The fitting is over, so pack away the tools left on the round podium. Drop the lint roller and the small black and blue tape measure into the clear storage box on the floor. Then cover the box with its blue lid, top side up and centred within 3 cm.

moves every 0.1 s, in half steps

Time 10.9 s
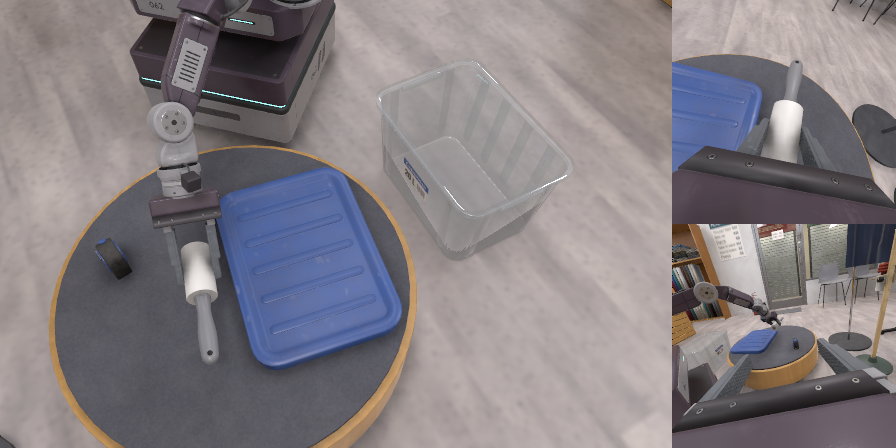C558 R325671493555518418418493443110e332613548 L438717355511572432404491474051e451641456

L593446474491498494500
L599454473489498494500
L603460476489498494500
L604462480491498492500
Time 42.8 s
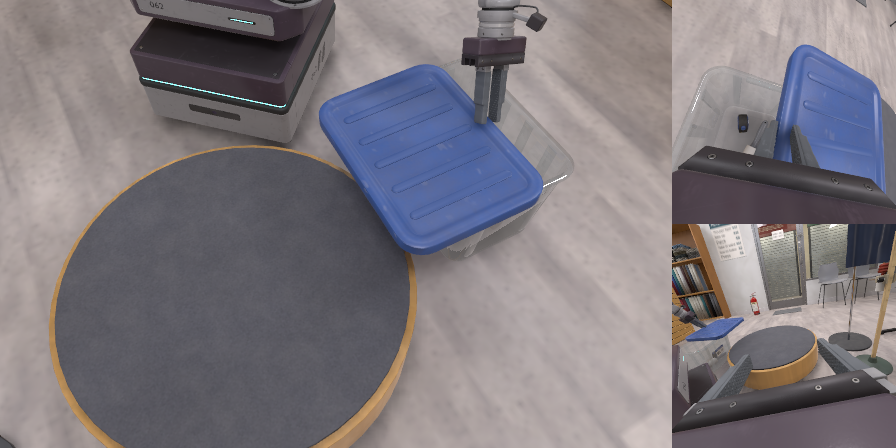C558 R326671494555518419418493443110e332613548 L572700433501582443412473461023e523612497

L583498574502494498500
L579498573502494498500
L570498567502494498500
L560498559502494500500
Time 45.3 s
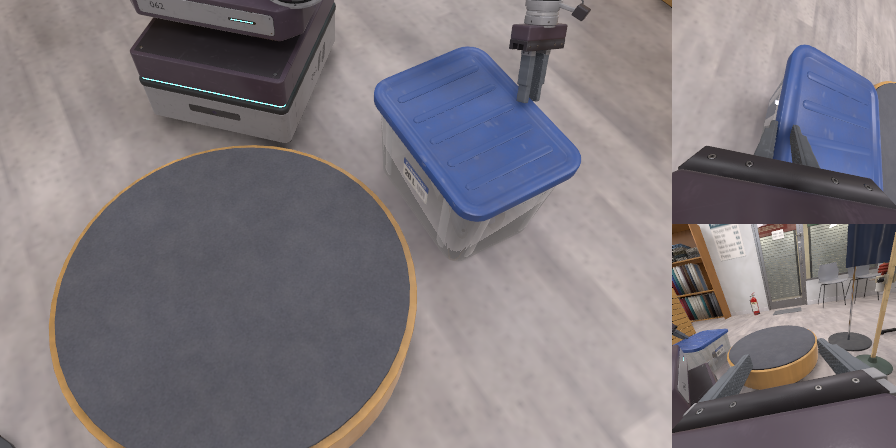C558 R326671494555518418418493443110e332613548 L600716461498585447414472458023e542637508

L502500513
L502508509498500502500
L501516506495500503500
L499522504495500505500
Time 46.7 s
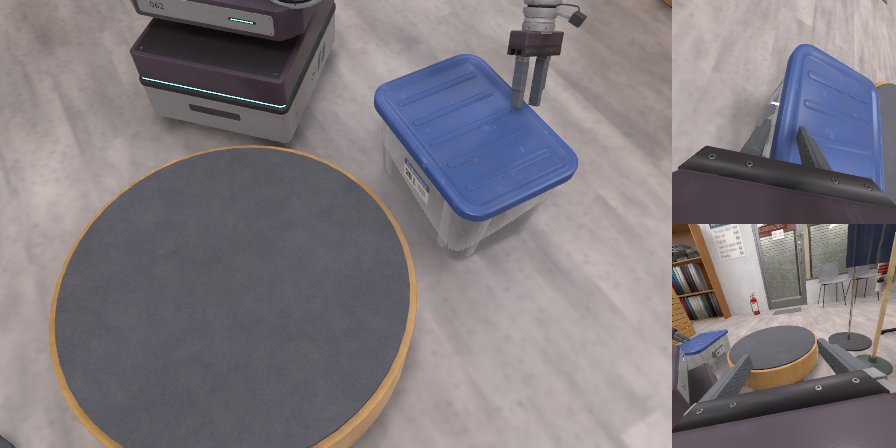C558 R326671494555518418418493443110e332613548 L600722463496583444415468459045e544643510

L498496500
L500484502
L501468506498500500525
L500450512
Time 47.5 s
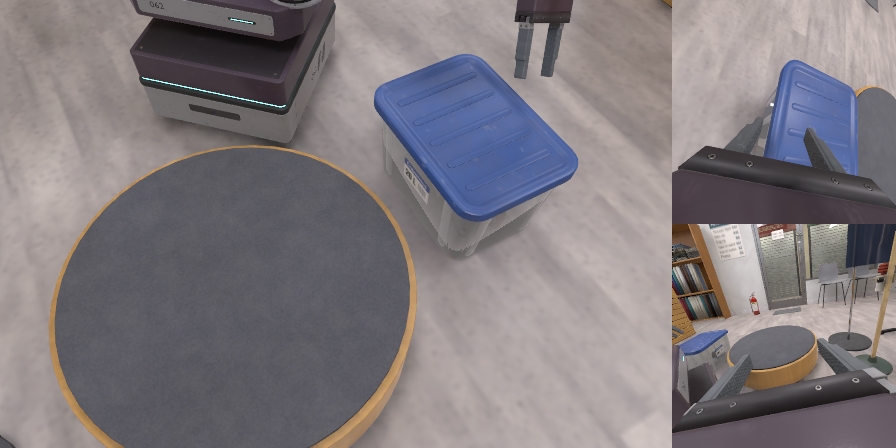C558 R326671494555518418418493443110e332613548 L600705467497582443414468459070e541632513

L500432518
L501448515
L500464508
L499480504
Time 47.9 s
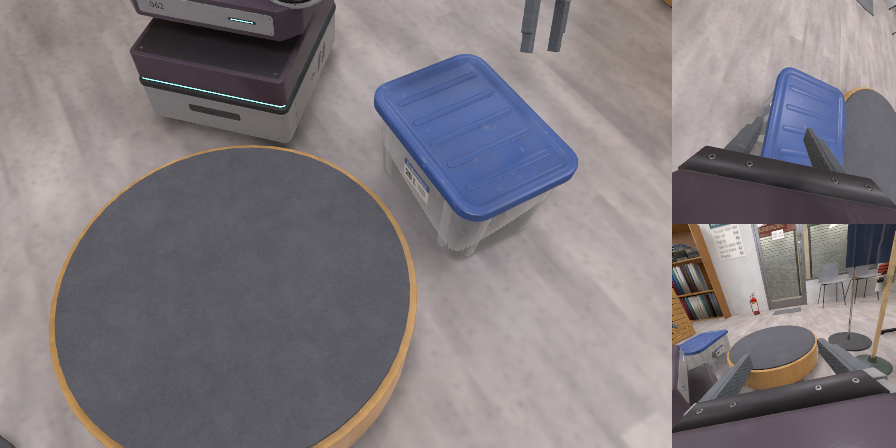C558 R326671494555518418418493443110e332613548 L601692471497582443415468459070e540630515

hold
hold
hold
hold
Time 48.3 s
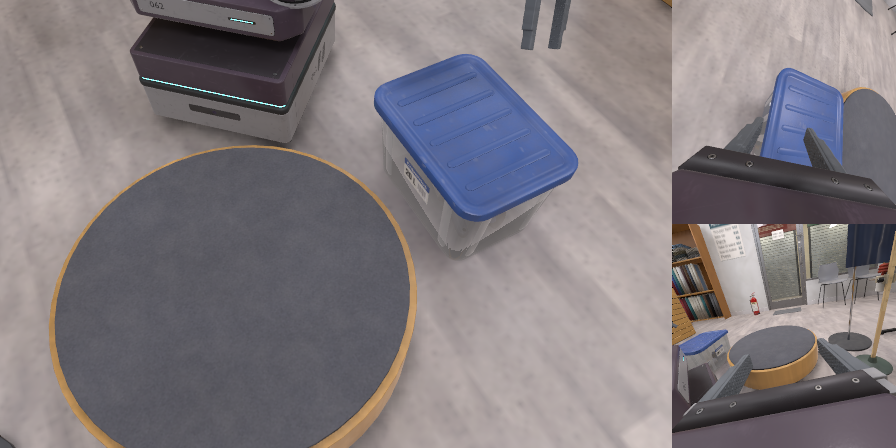C558 R326671494555518418418493443110e332613548 L601690471496582443415468459070e540630515

hold
hold
hold
hold
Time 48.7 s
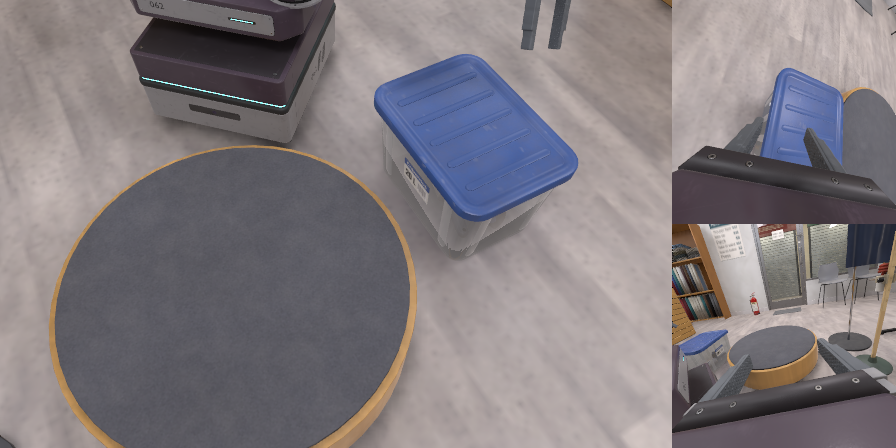C558 R326671494555518418418493443110e332613548 L601690471496582443414468459070e540630515

done
